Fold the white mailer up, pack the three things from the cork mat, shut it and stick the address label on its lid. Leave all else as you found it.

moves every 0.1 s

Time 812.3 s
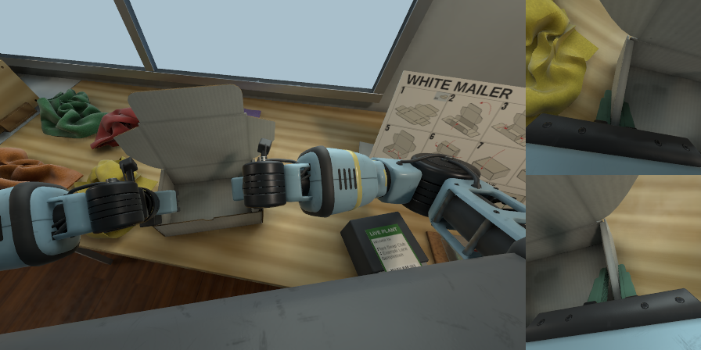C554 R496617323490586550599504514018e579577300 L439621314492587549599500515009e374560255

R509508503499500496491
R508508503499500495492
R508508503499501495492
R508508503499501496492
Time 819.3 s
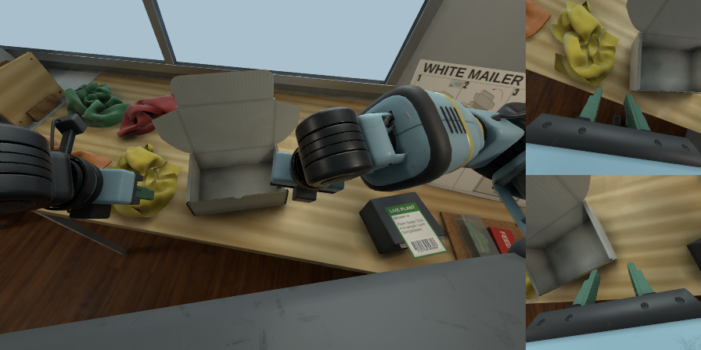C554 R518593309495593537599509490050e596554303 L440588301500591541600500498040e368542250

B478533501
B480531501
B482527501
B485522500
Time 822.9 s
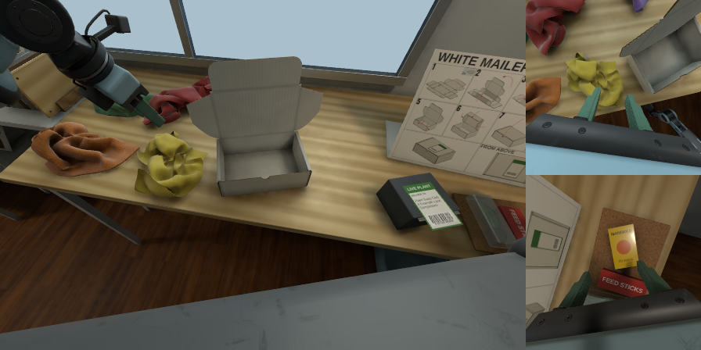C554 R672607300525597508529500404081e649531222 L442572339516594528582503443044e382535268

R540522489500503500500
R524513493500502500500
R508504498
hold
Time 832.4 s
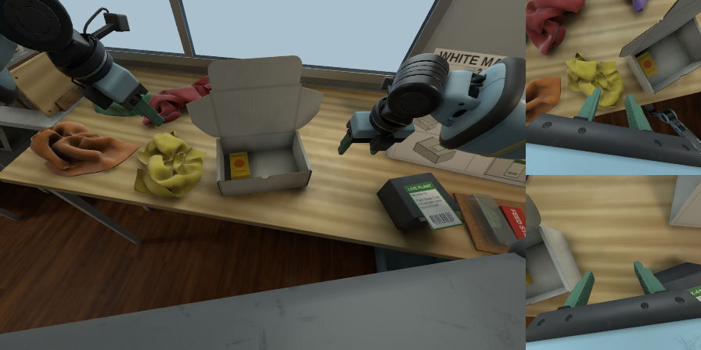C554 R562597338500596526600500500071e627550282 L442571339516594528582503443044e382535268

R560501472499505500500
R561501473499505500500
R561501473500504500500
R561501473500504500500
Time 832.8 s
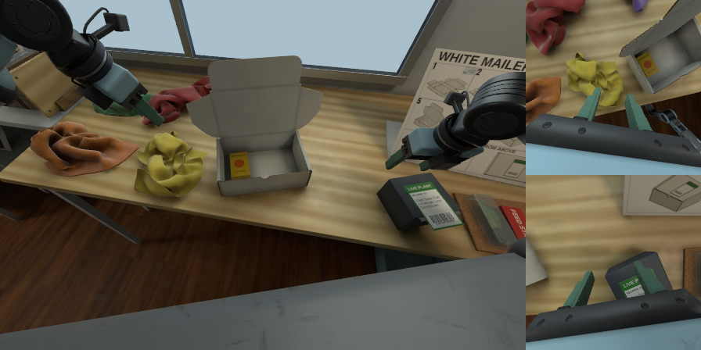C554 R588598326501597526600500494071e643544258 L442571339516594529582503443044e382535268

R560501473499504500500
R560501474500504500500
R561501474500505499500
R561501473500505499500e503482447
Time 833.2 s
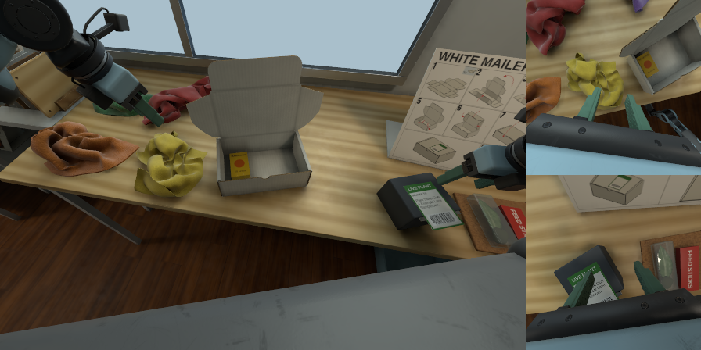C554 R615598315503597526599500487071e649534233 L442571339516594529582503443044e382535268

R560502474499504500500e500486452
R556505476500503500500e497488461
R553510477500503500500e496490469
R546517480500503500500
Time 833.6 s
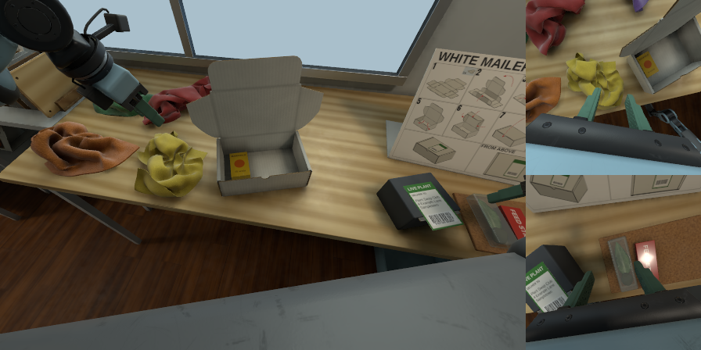C554 R642601302504597526598500482071e648529215 L442571339516594529582503443044e382535268

R541522483
R538526483
R535525484500501500500
R522516490
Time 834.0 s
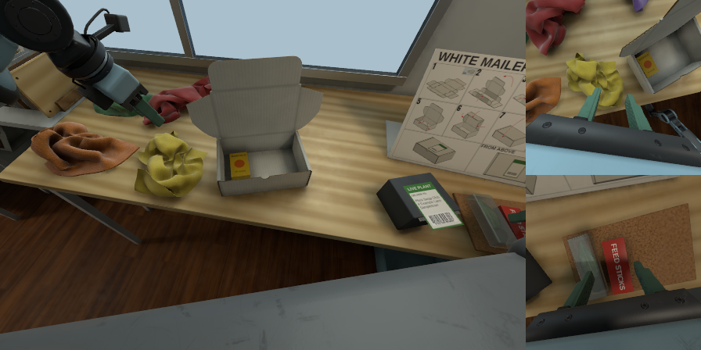C554 R658612295505597525598500480071e647528211 L442572339516594528582503443044e382535268

R507505497500501499500
hold
hold
R500511500500500500497
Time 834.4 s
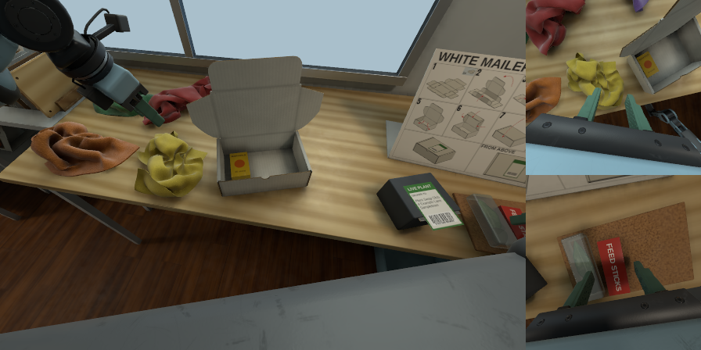C554 R658613295506597526598500480071e647527211 L442572339516594529582503443044e382535268

R500522500e502507508
R500523501500501500497
R500524500
R502525500497501499497
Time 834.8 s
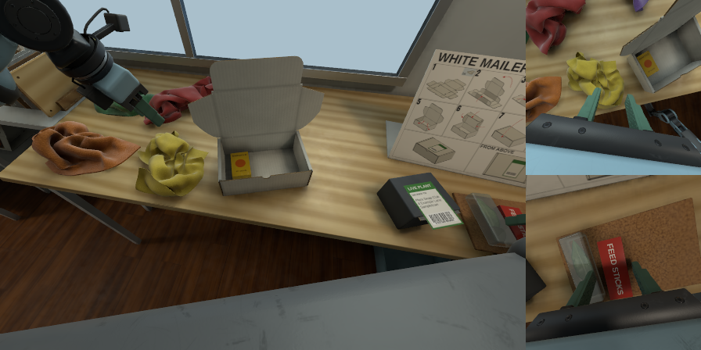C554 R658615297503596528598503479061e649529213 L442571339517594529582503443044e383535269

hold
R503524499496500496497
hold
R505524499497500495497
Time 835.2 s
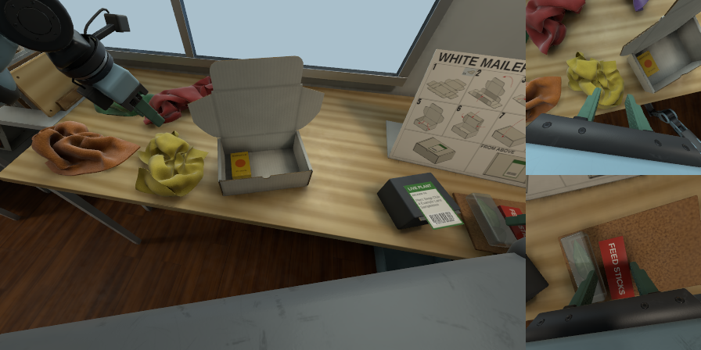C554 R658615297501596528598505479056e649529213 L442571339517594529582503443044e383535269

hold
R506523499496501495497
R506523499496501494500
R506523499497501494497
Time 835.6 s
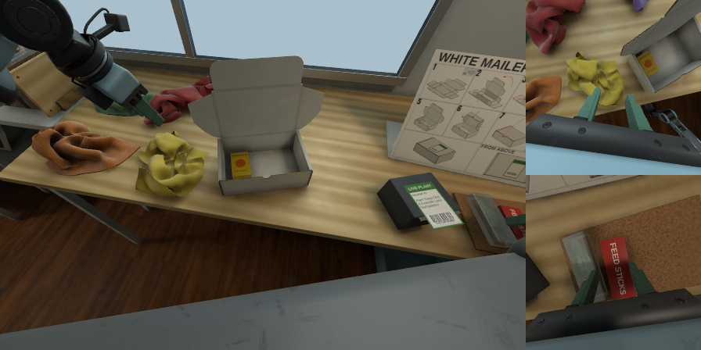C554 R657615297501596528598505479052e649529213 L442571339517594529582503443044e383535269

hold
R507524499496501495497
hold
R508524498497501494497
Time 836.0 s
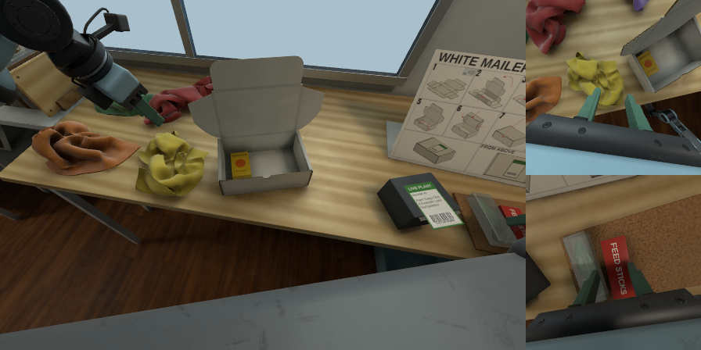C554 R657615297500596528598506479048e649529213 L442571339517594529582503443044e383535269

hold
R508524498496501494497
hold
R508524498496501494497
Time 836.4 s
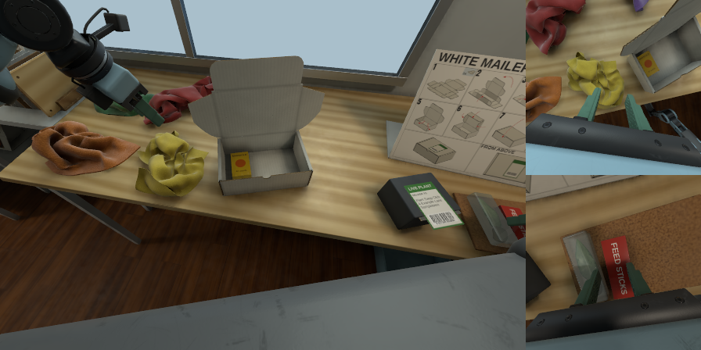C554 R657615297500596528598506479044e649529213 L442571339517594529582503443044e383535269

hold
R509524498497501494497
hold
R509524498496500494497
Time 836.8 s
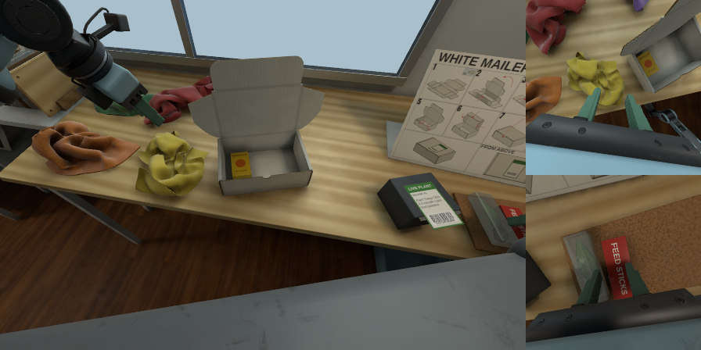C554 R657615297500596529598506479041e649529213 L442571339517594529582503443044e383535269

hold
R508524498496501494497
hold
R509524497496501494497
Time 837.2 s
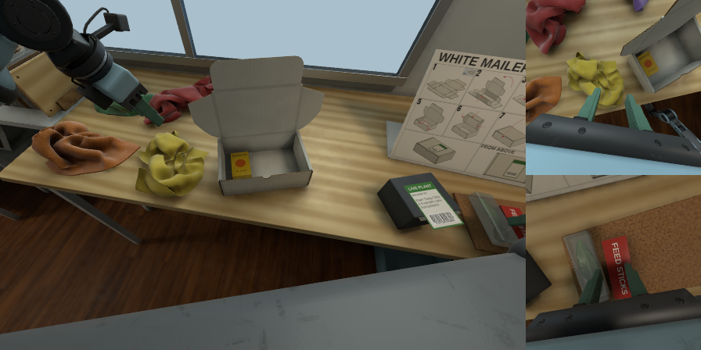C554 R657615297500596528598506480038e649529213 L442571339517594529582503443044e383535269

hold
R509524497496501494497
hold
R506525498496501494497
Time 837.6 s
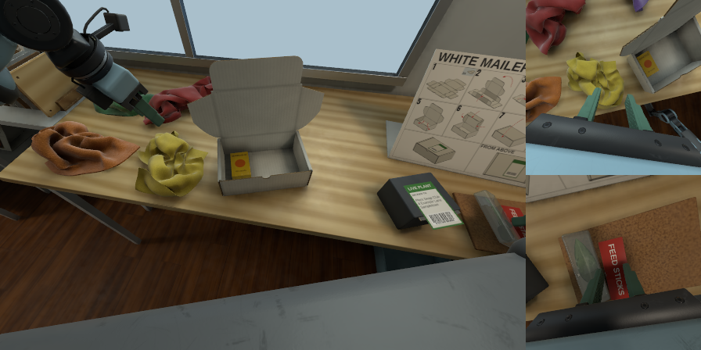C554 R659615297502596529598504479031e648529213 L442571339516594529582503443044e383535269

hold
R500516502498500496497
hold
hold
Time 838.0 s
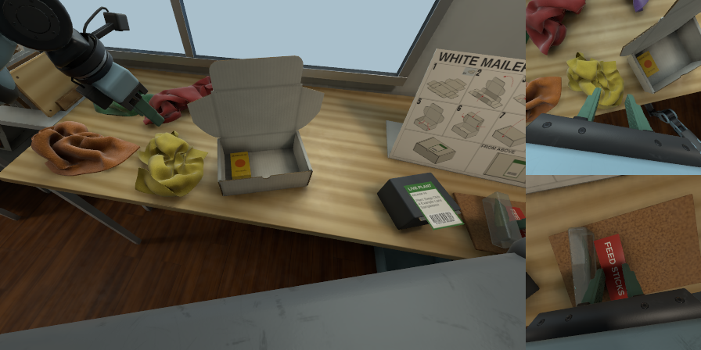C554 R659617296507596526598499478032e648529214 L442571339516594529582503443044e383535268

hold
hold
hold
hold
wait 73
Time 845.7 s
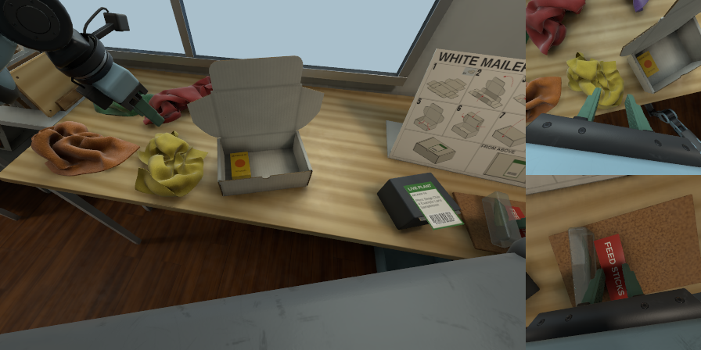C554 R659618296507596526598499478032e648529214 L442571339516594529582503443044e383535268

hold
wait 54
R500505499499499501503
R500495500499501501500
R501490503499510501500
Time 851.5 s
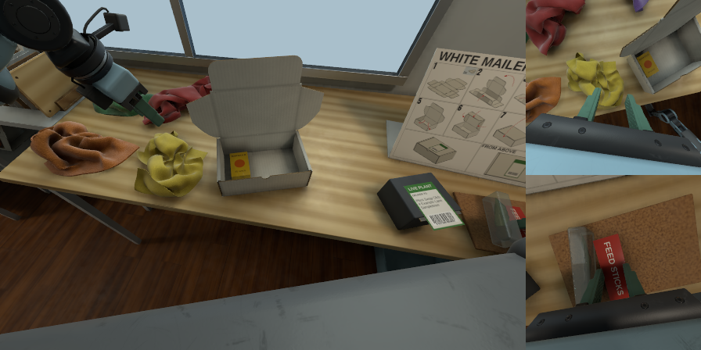C554 R658617295506597525598500478035e647528213 L442571339516595528582503443044e382535268

R501488506500517500500
R496493506500513500500e501503504
R491498506
R489500505
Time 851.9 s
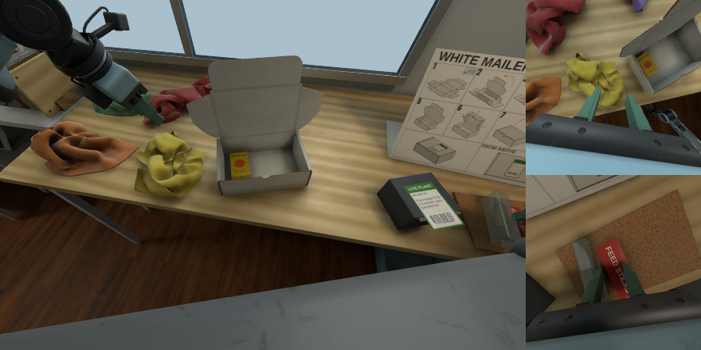C554 R657614298510597524592500462034e648529214 L442571339516594529582503443044e382535268

R489500505
R488501505
R489501504500499500536
R499499498500495500500
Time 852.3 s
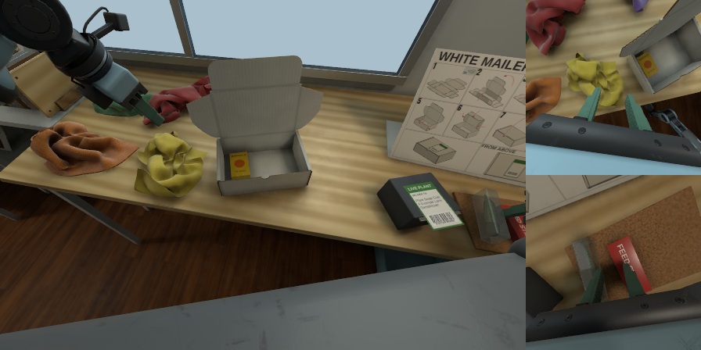C554 R652614300510597524593500462037e648529216 L442571339516594529582503443044e382535268

R510497492500491500500
R516496489500489500500
R516496489500489500500
R510498493500493500500
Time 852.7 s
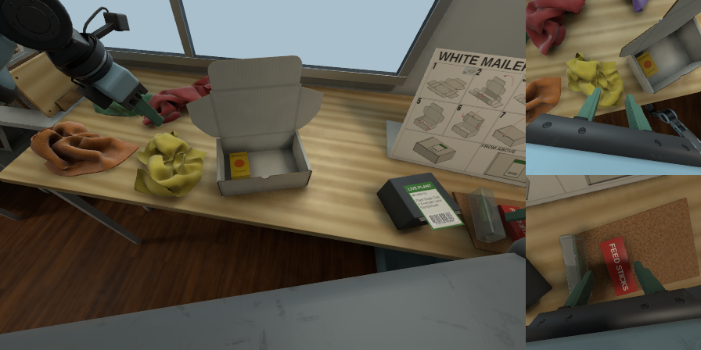C554 R656612297507597525597500475071e647527212 L442571339516594529582503443044e382535268

hold
hold
hold
R501512501500498500497
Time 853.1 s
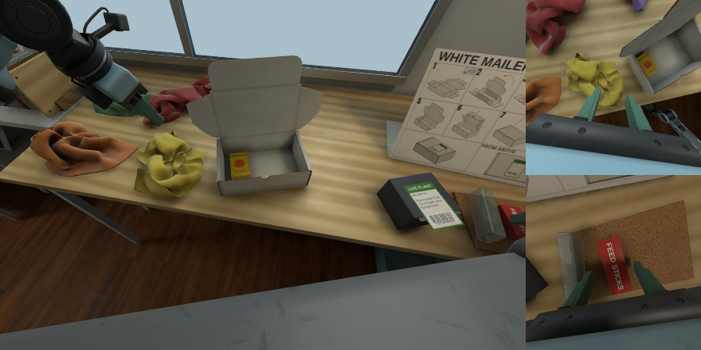C554 R658612296506597525598500479071e647527211 L442571339516594529582503443044e382535268

R501522501500496500500
R501523501500497500497
R501517501500498500500
R501509501
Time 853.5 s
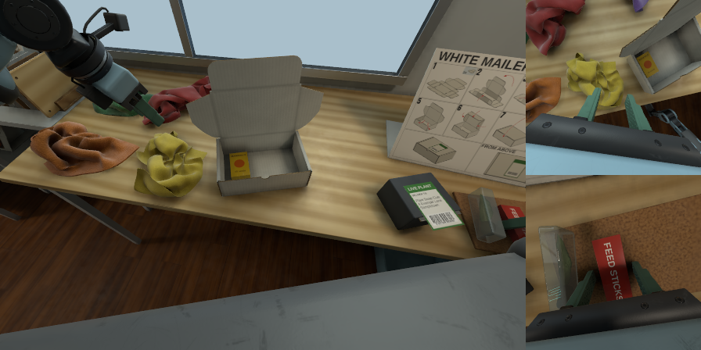C554 R659621296504597525599500483065e648529215 L442571339516594529582503443044e382535268

hold
hold
R500500500500500500497
hold
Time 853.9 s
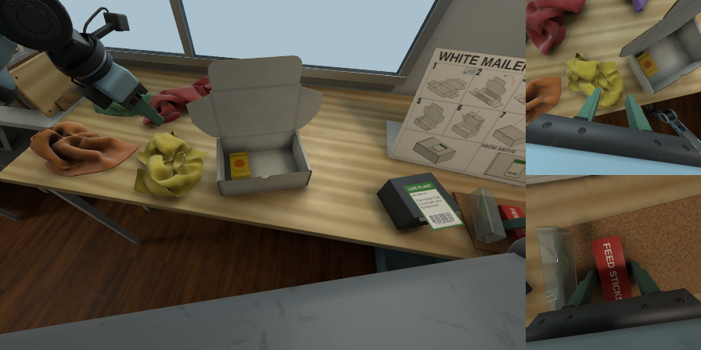C554 R659621296504597525599500483062e648529216 L442571339516594529582503443044e382535268

R500500500500500500497
hold
R499500500500500500497
hold
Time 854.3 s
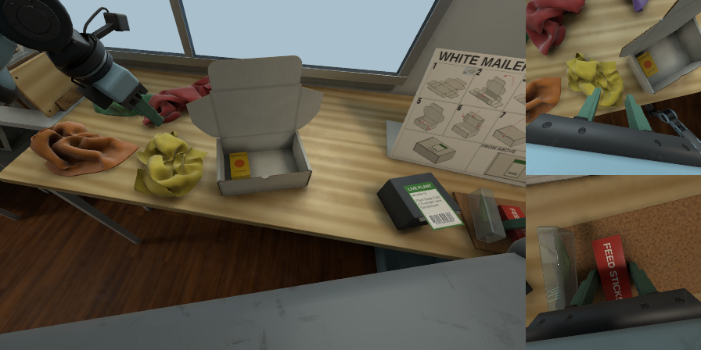C554 R658621296504597525599500483056e648529216 L442571339516594529582503443044e382535268

R500500500500500500497
Re500503497
R500501500500500500497
R500501500
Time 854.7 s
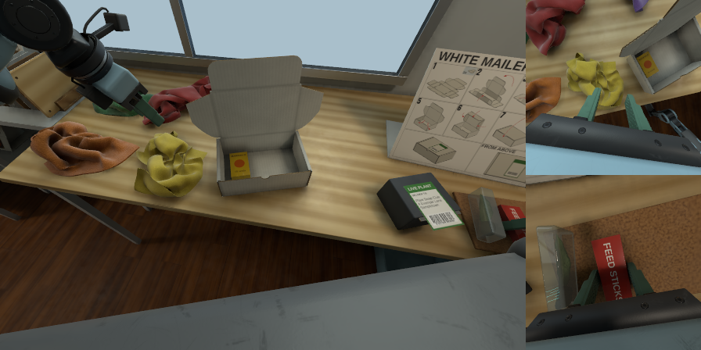C554 R659621296504597525599500483050e648530215 L442571339516594529582503443044e382535268

R500500500500500500497
hold
R500500500500500500497
hold
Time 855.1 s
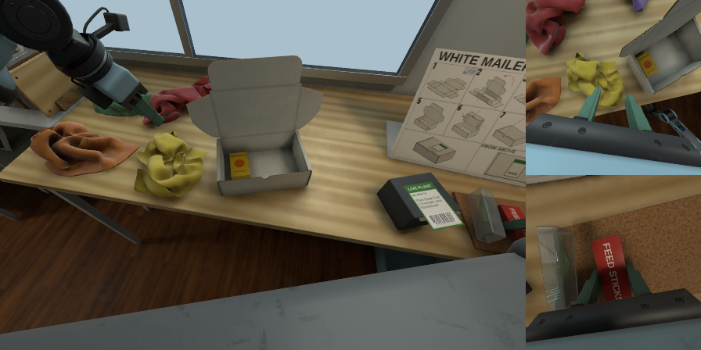C554 R659621296504597525599500483044e648530215 L442571339516594529582503443044e382535268

R500500500500500500497
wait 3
R496482501
R491464503
R479456508500499500500
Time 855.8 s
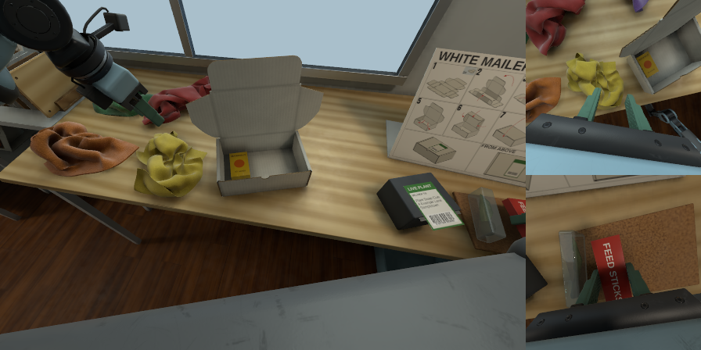C554 R656611297504597526599500483044e648528212 L442571339516594529582503443044e382535268

R465458514500497500500
R454467520499496500500e502503511
R447478524499496500500e504509522
R442488525500496500500e505513530
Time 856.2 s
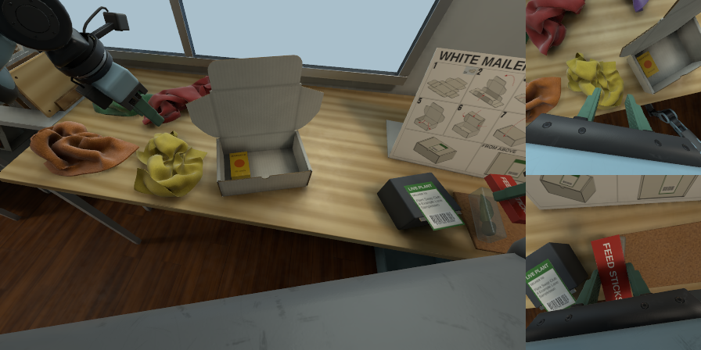C554 R635598306503597525599500489044e648528216 L442571339516594528582503443044e382535268

R439496525500496500500
R438499526500496500500
R438500526500496500500
R438499526500495501500
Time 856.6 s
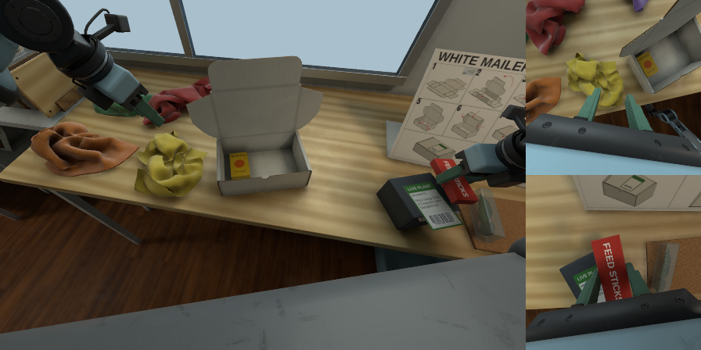C554 R608598318502597526600500495044e649536236 L442572339516595528582503443044e382535268

R438499526500495501500
R438499526500496500500
R439499526501496500500
R439499526501495501500e471516557
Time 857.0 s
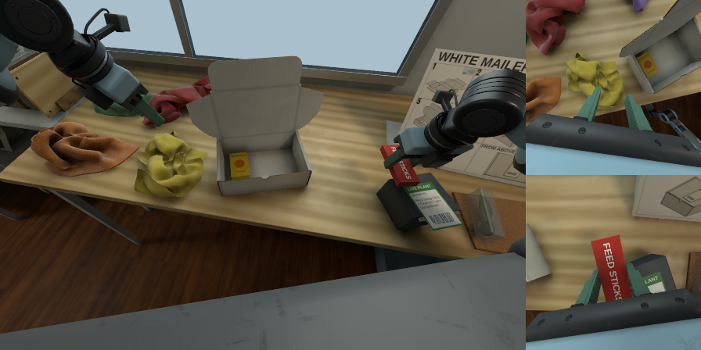C554 R581598329500597526600500501044e641546261 L442572339516595528582503443044e382535268

R438500526500495501500
R438499526500496500500
R438499525500496500500
R437500523501496500500
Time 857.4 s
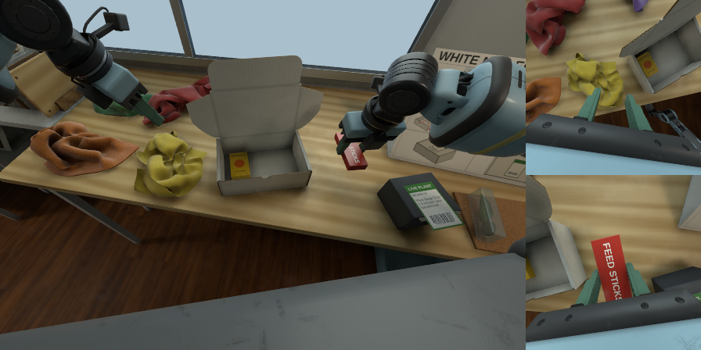C554 R557597339498597525600500507044e624551285 L442571339516594529582503443044e382535268

R436501519501496500500e449505540
R435501513500497500500e448503535
R434502508500497501500e446503530
R434504505e445504524
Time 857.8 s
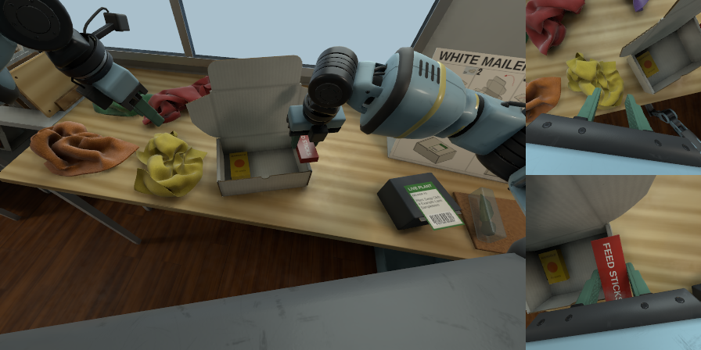C554 R525598345497597525599500512044e601553301 L442571339516595528582503443044e382535268

R436506504501498500500e444504519
R445517504501498500500e450508513
R457529504
R475539503500499501500
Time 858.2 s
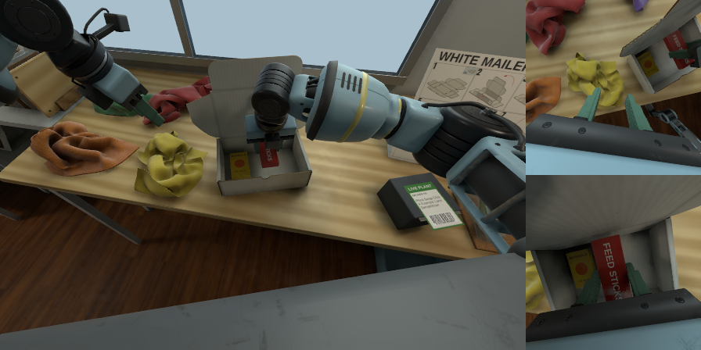C554 R505605347497597525599500514044e580557307 L442571339516595528582503443044e382535268

R489544502
R498539501
R500529500500500500509
R501516500
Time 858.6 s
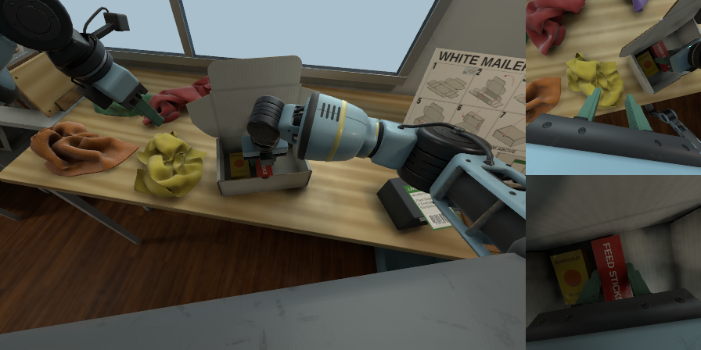C554 R502622347496597525599500515051e576565305 L442571339516594529582503443044e382535268

hold
hold
hold
hold
R501473493e506485504
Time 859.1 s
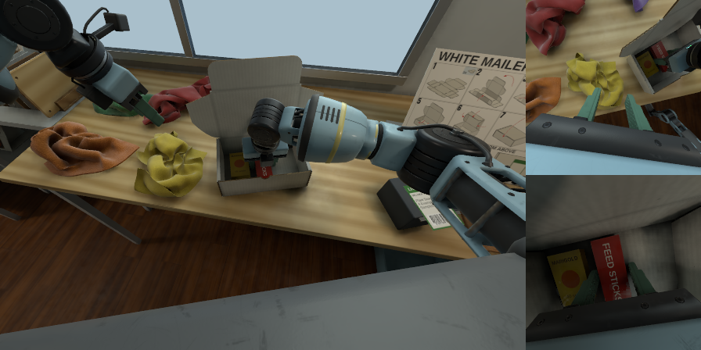C554 R502623347496597525599500515053e576566305 L442571339516594529582503443044e382535268

R506448487e512474506
R518446488501502500500e522475503
R533462492500504500500
R550476498499505500500
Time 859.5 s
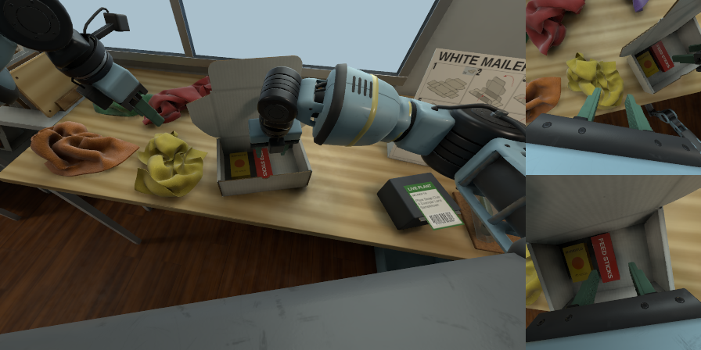C554 R507604343496596526599500513053e585556306 L442571339516594529582503443044e382535268

R562486502499506499500
R567492503499507499500e553492480
R567492502500508500500e552491476
R565494496500508500500e551493471
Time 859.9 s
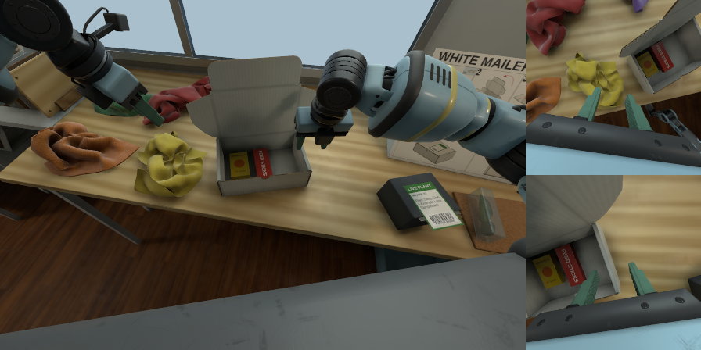C554 R537598344499597526600500502053e607553297 L442571339516594529582503443044e382535268

R564498488500508499500e549494467
R563499482500508499500
R563501476499508500500
R562501474499508500500
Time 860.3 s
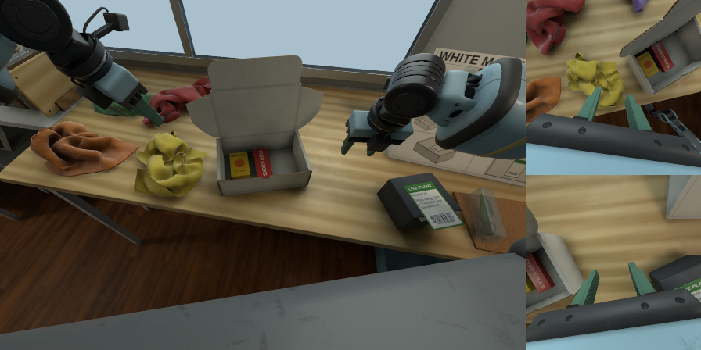C554 R565597336502597526599500490053e628550280 L442571339516594529582503443044e382535268

R562501474500508500500
R561501474500508500500
R562501474500508499500
R562501473499508499500
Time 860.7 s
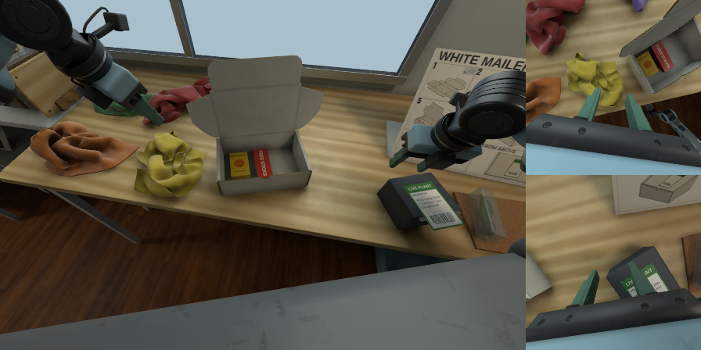C554 R592597325506597526598500478053e644544256 L442571339516594529582503443044e382535268

R561502474499508500500
R559503475500508500500
R558504476500507500500e507481449
R553507478500505500500e502484458
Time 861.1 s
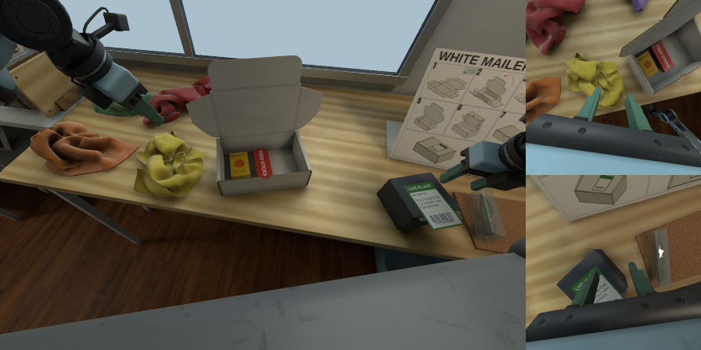C554 R618599314508597524594500467053e649534233 L442571339516594529582503443044e382535268

R549511480500504500500e500487464
R545514481499503500500
R540513483500502500500
R525509489
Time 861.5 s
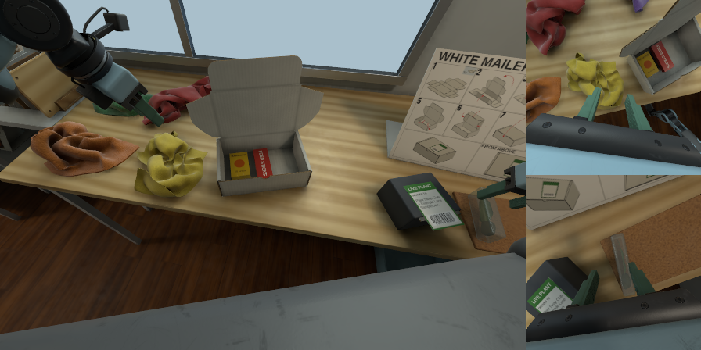C554 R638604305509597524593500463053e649529220 L442571339516594529582503443044e382535268

hold
hold
hold
hold
